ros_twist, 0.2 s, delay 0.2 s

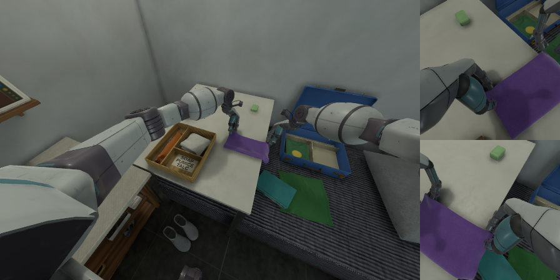R 834 -105 36, -49 25 -84, 87 16 -46, 23, tips 21 36 153, 30 79 154, 6 80 154. L 828 137 36, -51 -13 -85, -85 22 47, 23, tips 21 -36 153, 30 -79 154, 6 -79 154. Base. Head 22 49. Camera 173 29 690, 61 25 -75, 37 -93 0

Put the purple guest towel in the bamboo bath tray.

right_twist: {linear: {x: 0.019, y: -0.009, z: 0.011}, angular: {x: 0.00, y: 0.00, z: 0.00}}
right_gripper: {position: 0.023}
right_thumb: {thumb_x: 0.000, thumb_y: 0.000, thumb_z: 0.000}
right_index: {index_x: 0.000, index_y: 0.000, index_z: 0.000}
right_middle: {middle_x: 0.000, middle_y: 0.000, middle_z: 0.000}
left_twist: {linear: {x: 0.016, y: 0.001, z: 0.011}, angular: {x: 0.00, y: 0.00, z: 0.00}}
left_gripper: {position: 0.022}
left_thumb: {thumb_x: 0.000, thumb_y: 0.000, thumb_z: 0.000}
left_index: {index_x: 0.000, index_y: 0.000, index_z: 0.000}
left_middle: {middle_x: 0.000, middle_y: 0.000, middle_z: 0.000}
cmd_vel: {linear: {x: 0.000, y: 0.000}, angular: {z: 0.00}}
head: {pan: 0.00, tilt: 0.00}
